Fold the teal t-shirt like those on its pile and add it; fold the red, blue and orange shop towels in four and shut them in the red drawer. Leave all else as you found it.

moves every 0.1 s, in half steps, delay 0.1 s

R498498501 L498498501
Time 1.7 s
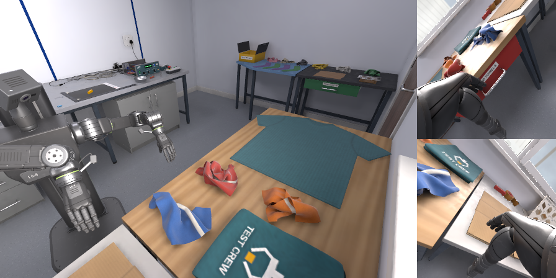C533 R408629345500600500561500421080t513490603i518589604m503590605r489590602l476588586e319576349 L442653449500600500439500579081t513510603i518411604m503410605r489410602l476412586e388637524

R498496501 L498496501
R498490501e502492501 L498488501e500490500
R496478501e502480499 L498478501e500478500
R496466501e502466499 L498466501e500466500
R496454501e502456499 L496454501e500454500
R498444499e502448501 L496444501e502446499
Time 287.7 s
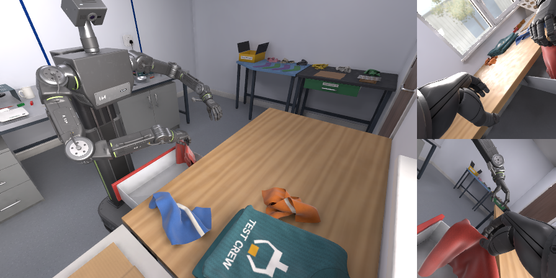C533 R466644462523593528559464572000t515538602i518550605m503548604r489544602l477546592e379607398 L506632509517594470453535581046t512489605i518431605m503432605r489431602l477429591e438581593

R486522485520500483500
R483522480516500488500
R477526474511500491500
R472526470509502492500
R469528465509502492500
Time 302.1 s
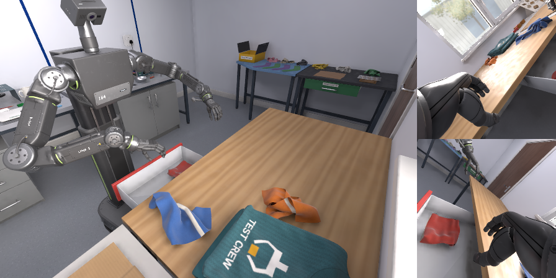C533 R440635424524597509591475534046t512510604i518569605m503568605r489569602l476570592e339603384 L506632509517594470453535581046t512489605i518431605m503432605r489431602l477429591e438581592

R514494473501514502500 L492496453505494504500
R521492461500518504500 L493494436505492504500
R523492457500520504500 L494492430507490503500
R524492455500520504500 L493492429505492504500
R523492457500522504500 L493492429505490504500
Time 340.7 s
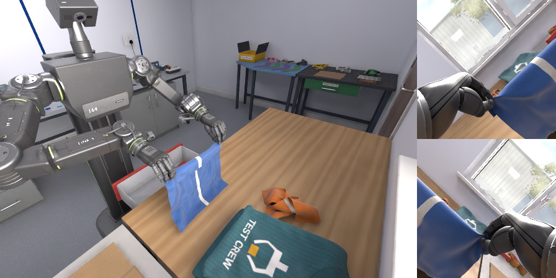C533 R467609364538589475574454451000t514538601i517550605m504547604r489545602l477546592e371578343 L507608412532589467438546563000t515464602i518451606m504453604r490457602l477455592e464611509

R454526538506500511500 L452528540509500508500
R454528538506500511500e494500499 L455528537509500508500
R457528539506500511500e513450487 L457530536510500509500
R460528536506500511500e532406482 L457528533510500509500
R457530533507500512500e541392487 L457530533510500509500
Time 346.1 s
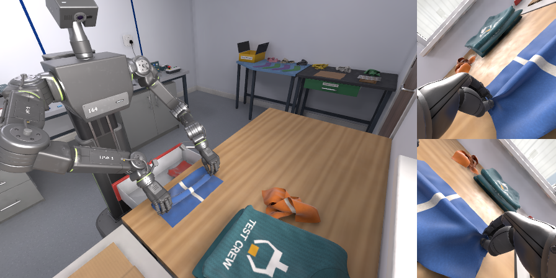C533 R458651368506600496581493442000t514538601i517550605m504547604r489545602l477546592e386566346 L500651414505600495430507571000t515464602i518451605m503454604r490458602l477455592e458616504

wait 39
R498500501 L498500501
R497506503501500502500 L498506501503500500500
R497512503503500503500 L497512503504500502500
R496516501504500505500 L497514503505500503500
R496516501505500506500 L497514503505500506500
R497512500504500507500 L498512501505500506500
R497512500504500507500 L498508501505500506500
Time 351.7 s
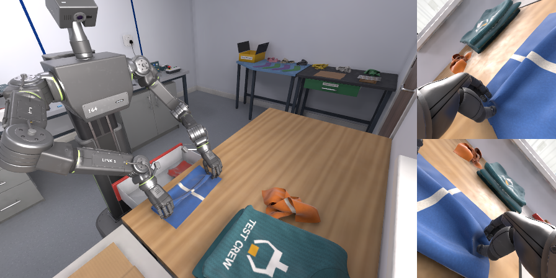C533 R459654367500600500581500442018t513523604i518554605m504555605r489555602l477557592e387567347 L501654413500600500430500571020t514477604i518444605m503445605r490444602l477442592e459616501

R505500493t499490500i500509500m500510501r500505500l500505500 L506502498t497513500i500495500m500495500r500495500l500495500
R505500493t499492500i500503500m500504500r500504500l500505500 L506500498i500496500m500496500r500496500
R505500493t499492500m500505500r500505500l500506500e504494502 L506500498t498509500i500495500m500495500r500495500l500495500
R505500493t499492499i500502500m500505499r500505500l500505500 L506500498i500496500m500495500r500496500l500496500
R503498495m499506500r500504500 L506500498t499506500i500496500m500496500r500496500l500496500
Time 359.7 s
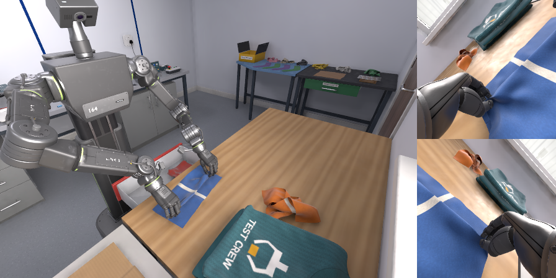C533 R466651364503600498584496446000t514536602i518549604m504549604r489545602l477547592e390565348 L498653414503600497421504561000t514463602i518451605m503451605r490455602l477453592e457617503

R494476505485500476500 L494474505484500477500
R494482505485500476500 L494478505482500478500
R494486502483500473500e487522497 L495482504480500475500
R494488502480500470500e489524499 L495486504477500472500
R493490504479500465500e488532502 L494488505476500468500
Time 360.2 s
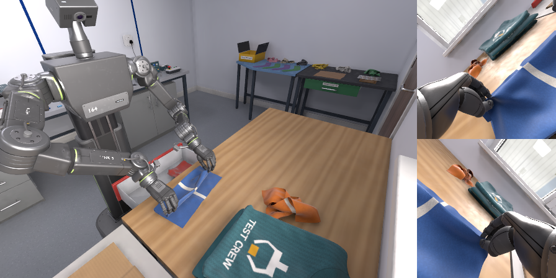C533 R465647365521597486582475448000t514536602i518549604m504549604r489545602l477547592e385568346 L497647415519597485423525559000t514463602i518451605m503451605r490455602l477453592e453618509

R493492504478500464500 L494490505475500466500
R493494504478500464500e481550505 L493490504475500466500
R494496502478500464500e475560508 L494492502475500466500i499509498
R496498501478500464500e473568512 L495496504475500466500
R496500501479500465500e473566515 L497498503476500468500t501489496i499509497l500501500
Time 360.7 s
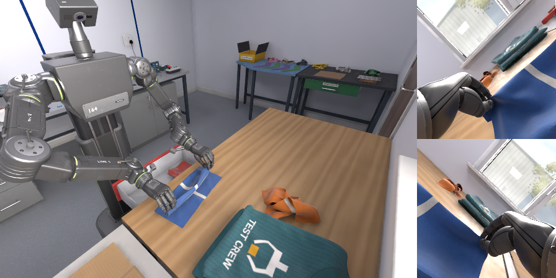C533 R465644365544585472572448454000t514536602i518549604m504549604r489545602l477547592e382576347 L497645415541585468432552552000t514463602i518451605m503451604r490455602l477453592e443622514

R494500502485500476500 L497500503484500477500t501488495i500509496m500504498r500501500
R496500501 Lm500504499
Ll500501500
hold
L498500501i499510497m501504498
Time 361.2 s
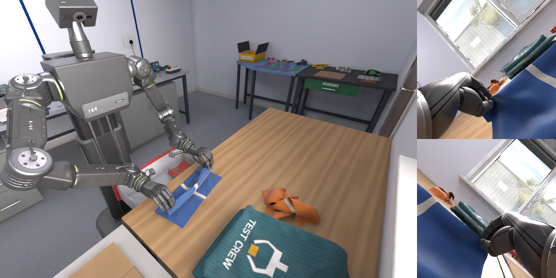C533 R465644365556575464563433460000t514536602i518549604m504549604r489545602l477547592e378585349 L497644415553575459441567546000t514463602i518451605m503451605r490456602l477455592e434625514

hold
R498502501 L497504503
R498510501e494516505 L497510503r500501500
R497516503e488524507 L497516503
R496518501e486526509 L496518501e495502497
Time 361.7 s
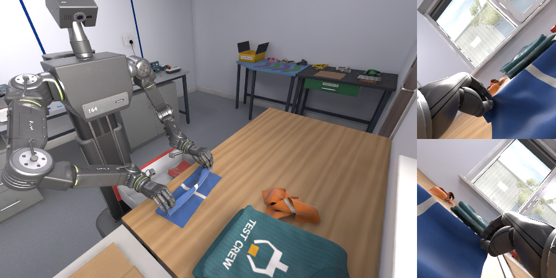C533 R465645365556574464563433460000t514536602i518549604m504549604r489545602l477547592e378585349 L497645415553575459441567546000t514464603i518452606m504452605r490456602l477455592e433625514

R494518502e489524509 L496516501e495502497
R495516504e489524509 L497516503e495502497
R495514504e488522507 L495514504e493502498
R494512505e488520507 L494512505
R489510506501500502500e487518506 L491510508501500502500
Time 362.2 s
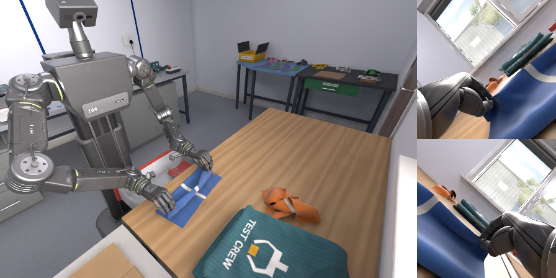C533 R464649365556575464563433460000t514536602i518549604m504549604r489545602l477547592e375591351 L496649415553575459441567546000t514464603i518452606m504452605r490457602l477455592e431625514

R486510509e484518506 L486508509
R485508510501500502500e483518504 L485508510503500503500
R482508513501500502500e481518505 L482508513
R480506514501500502500e480518504 L480508514
R477506516501500502500e477518504 L479506515501500502500
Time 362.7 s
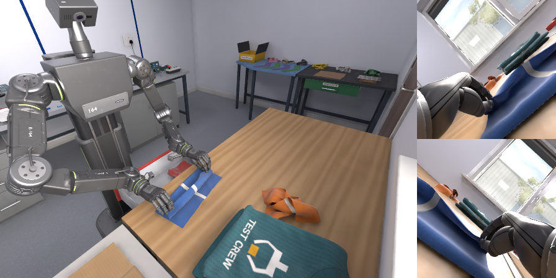C533 R462651367555576465564434459000t514536602i518549604m504549604r489545602l477547592e372594351 L494651417552576460440565546000t514464603i518452606m504452605r490457602l477455592e430625515

R480502514501500502500e481514503 L480504514
Re488508502 L488500510501500502500
hold
L498500501
hold
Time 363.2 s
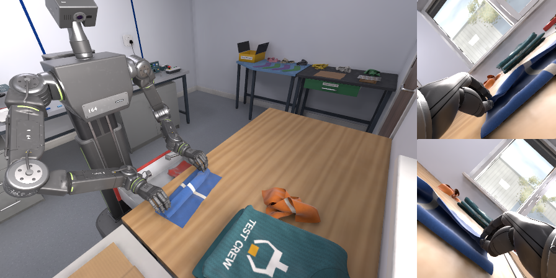C533 R459652369554576465564436459000t514536602i518549604m504549604r489545602l477547592e368597352 L491652419551577461440564547000t514464603i518452606m504452605r490457602l477455592e428625518

hold
hold
L498498501
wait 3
R507500496501500502500 L505500496500498500500
R515502490 L512502493501498502500
R521502488503500503500 L515502490503496503500
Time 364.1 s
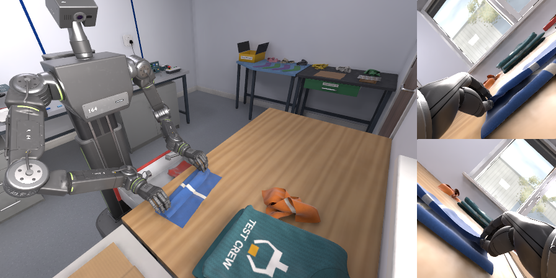C533 R459652369554577466565436458000t514536602i518549604m504549604r489545602l477547592e369597352 L491652419551577461439564547000t514464603i518452606m504452605r490457602l477455592e428625517

R520502486 L518502490503496503500
R518502490501500504500 L514502491503496503500
R514502491502500506500 L512502493502496506500
R511500491510500515500 L511500494509496514500
R509500492516500526500 L511500494518498524500
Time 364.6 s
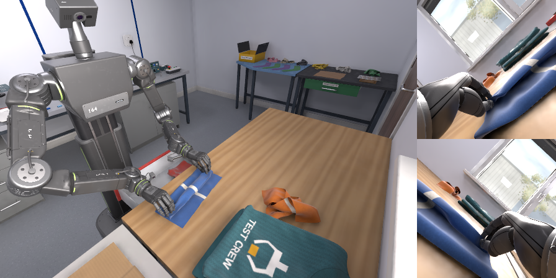C533 R463653366551579467567439457000t514536602i518549604m504549604r489545602l477547592e371596352 L495653417550579464436561546000t514464603i518452606m504452605r490457602l477455592e432625514

R509500492523500533500e517464483 L511500494524500532500
R509500495524500538500e523460484 L508500494525502536500
R507500496524500538500e527458485 L507500496526502538500
R506500498524500538500 L505500496526500538500
R503498497523500533500l500499500 L503500497525500534500
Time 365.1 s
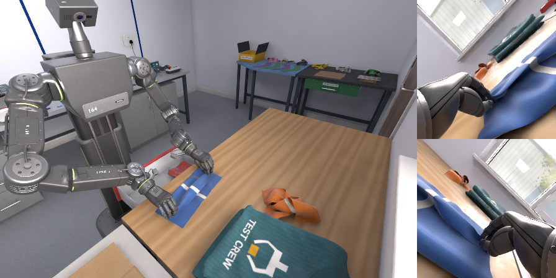C533 R465654365530593480578464449000t514536602i518549604m504549604r489545602l477547592e375588349 L497654416529593479424536554000t514464603i518452606m504452605r490457602l477455592e446622510

R503498497520500530500 L502502499521500529500
R503500500517500527500 L502500499519502526500
R503500500516500526500 L502502499518502524500
R503500500516500526500 L502502499518500524500
R502500499515500524500 L502502499516500523500
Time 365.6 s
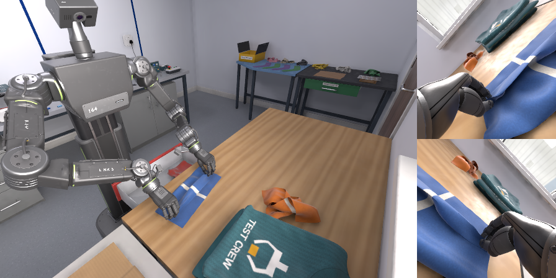C533 R465654365511599493583487446000t514536602i518549604m504548604r489545602l477546592e379583348 L497654416511599492420513558000t513464603i518452605m504451605r490457602l477455592e452620506

R502500499511500517500 L502502499511500517500t500492497i500507497m500503499r500498500l500499500
R502500499i499492498 L502502499t500502500i500501499m500499500r500494500l500495500
R502502499t500506498i499495499m500499500r500502500l500502500 L502502499t499509502i500496500m500496501r500492500l499493500
R500502497t499497501i499500500m500502501r500506500l500506500 L504502499i500497500m500497501r500493500l500494500
R502500496t499489502i500505500m500506501r500508500l500507500 Lt499512502i500493501m500494501r500491501l500493500
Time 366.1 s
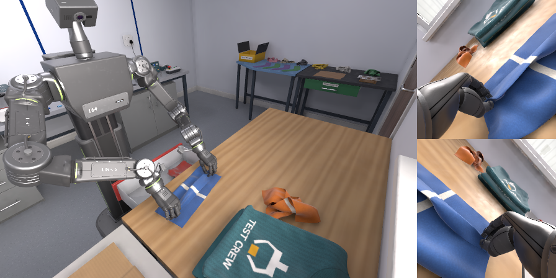C533 R466654365500600500584500446000t514536602i517549605m504548604r489545602l477546592e382581348 L497654416500600500419500559003t513467603i518452605m504451605r490453602l477451592e455618502

R505500496t499490502i501504500m499504501l500506500 L506502498t500505501l501496500
R505500496t499488502i501509501m499508501r500507500l500508500e510494502 L505500496t500505500i500491501m499491501r500493500l500494500
R505500496i500505501m499506501r500503500l500504500 L506500495t500502499i500493500m499494501r500499500l500498500
R505500496t500489501i500506501m500510501r500506500l500506500 L506502495t500505500i499490500m500491501r500497500l500495500
R506500495i500502500m500505501r500502500l500502500 L507502496t500502500i500494500m500494501r500499500l500498500
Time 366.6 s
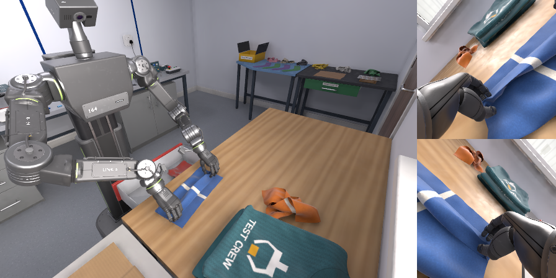C533 R466654364500600500584500446017t512526604i518556605m503555605r489555602l477557592e383580349 L498654415500600500419500559020t512477604i518444605m503444605r490443602l477443592e456618501

R506500495t500488500i500506500m500508500r500505500l500505500 L507500496t500505500i500492500m500491501r500496500l500495500
R506500495t500491500i500503500m500505500r500502500l500502500 L507500496m500492501
R505500496t500489499i500505500m501508500r500505500l500505500 L509500495t500505500i500493500m500490500r500495500l500495500
R505500496 L506500495t500504500i500494500m500492500l500496500
R505500496t500491500i500505500m500507500r500505500l500505500 L505500496t500505500i500494500m500492500r500496500l500496500
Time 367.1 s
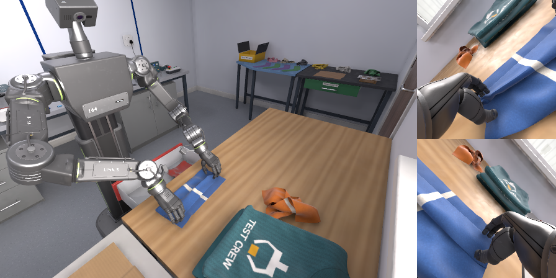C533 R468654363500600500584500446039t513512604i518562606m504566605r489562602l476563592e384580349 L500654414500600500419500559037t512483604i518433605m503434605r490437602l477436592e457618499

Rt500492500i500507500m500503500r500505500l500505500 L503500497t500505500i500495499m500493500r500496500l500496500
R503498497i500508500m500499500r500504500 L504500499m500494500r500496500l500496500
Rt500498500i500503500 Li500500501m500496501
Rt500507500i500495500m500499500r500497500l501497500 Li500504501m500498501
Rt500516499i500491499m500499499r500496500l501495500 Lt501497500i500503501m500497501r500502500l500501500
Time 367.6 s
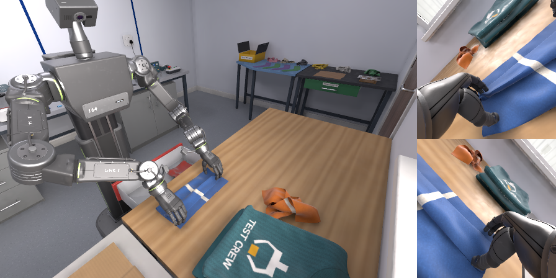C533 R469654362500600500584500446051t513504604i518569605m504568605r489567602l476569592e384580349 L501654413500600500419500558048t512488604i518428605m503427605r490432602l477430592e457618499

R498494501t501522498i500488498m500497499l500496500 L498494501t501490499i500505500m500501500l500502500
R498488501t499500500i500504500m500499500r500503500l500504500 L498490501t501484498i500508500m500504500
R497478500t499493501m500501501l500505500 L498478501t501483497i500510499m500506500l500502500e512492498
R497466500 L498466501t500491498m500506500r500504500l500504500e516490497
R498452501 L497452500t499515502i500495500m500502500r500498500l500498500
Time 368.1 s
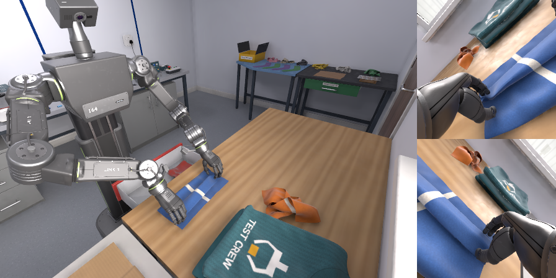C533 R469653362500600500584500446038t513515604i518565605m504567605r489567603l477569592e384579349 L501653414500600500419500558027t513474603i518437605m503431605r490434602l477432592e457617499

R498442501 L497440500
R498430501 L500430500
R497428500e496458485 L500426500t500506500e555456504
R498444501 L498444501e559450508
L498470501e543462508
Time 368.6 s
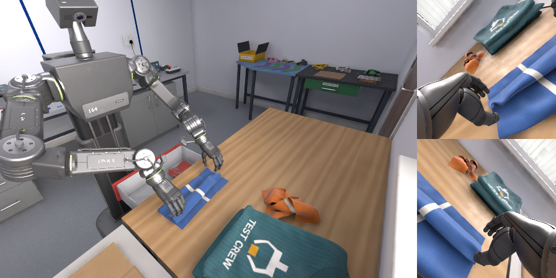C533 R469641362500600500584500446044t512511604i518568605m504568605r489568602l477570592e382573346 L501641413500600499419501558043t512488605i518433605m504433605r490432602l477430592e462614499

hold
hold
L498498501
hold
R491498492499492498500
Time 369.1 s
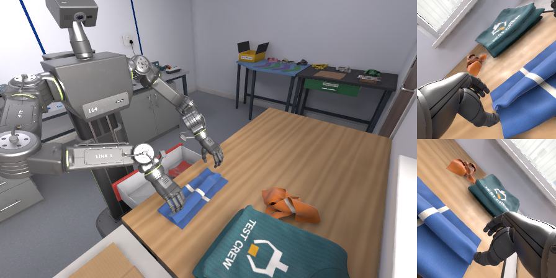C533 R469637362500600500584500446044t512511604i518568605m504568605r489568602l477570592e382570345 L501637413500600500419500558044t512489604i518433605m504433605r490432602l477430592e468609500

R476498478498482494500
R465498464498472491500
R457500458498466488500
R454500457498464488500
R457500461497462487500
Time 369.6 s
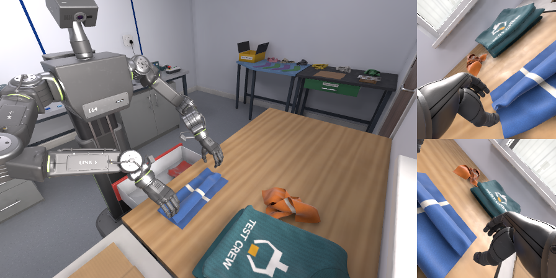C533 R463637355506600499593494463044t512511604i518568605m504568605r489568602l477570592e371569340 L501637413500600500419500558044t512489604i518433605m504433605r490432602l477430592e468609501

R458500462497462487500
R461500465498462488500
R460500468498462488500e456474487
R463500468498464488500e467462488
R466500471498464488500e480456491
